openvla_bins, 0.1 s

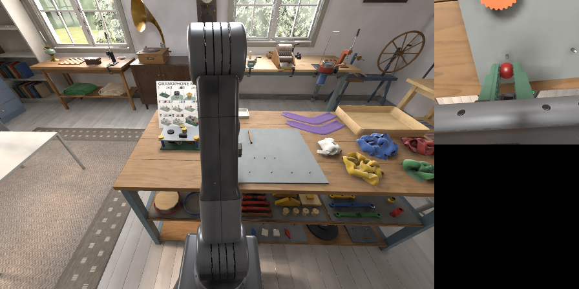R 51 96 814, 0 75 66, 100 1 -2, 17. Base. Head 3 41. Camera 679, 0 -75 -66

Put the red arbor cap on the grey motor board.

128 132 131 128 128 128 1 128 128 128 128 128
